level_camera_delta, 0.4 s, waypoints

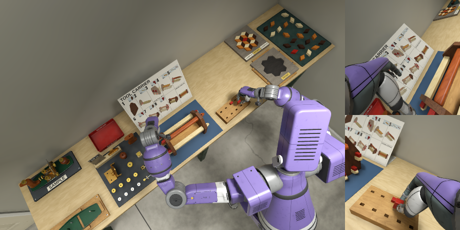R 318 1237 564, -19 97 -15, -63 -1 77, 0, tips 15 36 124, 16 59 125, 7 44 63, -10 42 56. L -167 1105 358, 0 100 0, 12 0 -99, 60, tips 15 4 124, 15 -98 125, 6 -43 74, -10 -40 66. Base. Camera 1349, -7 93 36, 100 8 0

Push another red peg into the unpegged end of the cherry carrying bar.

R375441455497504505499t504531485i506470484m500500500r500499500 L499500500500500500500t500500500m500500500r500500500 B500500500
